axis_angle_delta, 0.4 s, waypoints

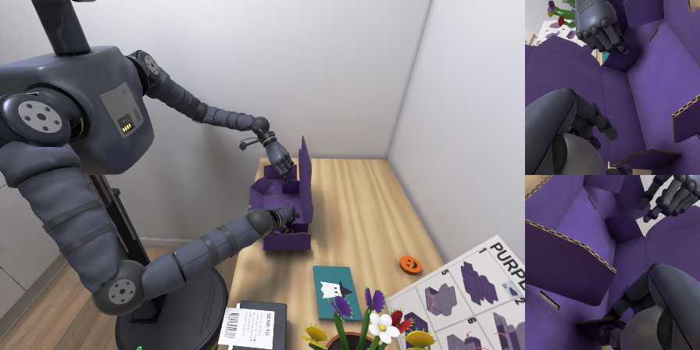R 557 -44 44, 49 12 -86, 6 98 17, 0, tips 14 41 122, 17 53 124, 6 45 63, -10 43 56, -22 42 51. L 548 187 94, 49 -7 -87, -16 97 -16, 17, tips 15 -25 124, 15 -70 125, 6 -44 74, -10 -40 66, -21 -39 60. Base. Camera 520 -613 660, -6 82 -57, 100 5 -4

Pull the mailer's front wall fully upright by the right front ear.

right position: 0.0 -0.1 -0.4; rotation: -0.38 0.92 0.06 0.5; thumb: 1.1 2.3 -1.1; index: 0.5 -2.5 -1.4; middle: 0.0 0.0 0.1; ring: 0.0 -0.1 0.1; little: 0.0 0.0 0.0
left position: 0.1 0.0 -4.4; rotation: -0.06 -0.15 -0.99 0.5; gripper: 1.5; thumb: 0.0 -0.1 0.0; index: 0.0 0.1 0.0; middle: -0.1 0.0 0.0; ring: -0.1 0.0 0.0; little: 0.0 0.0 -0.1
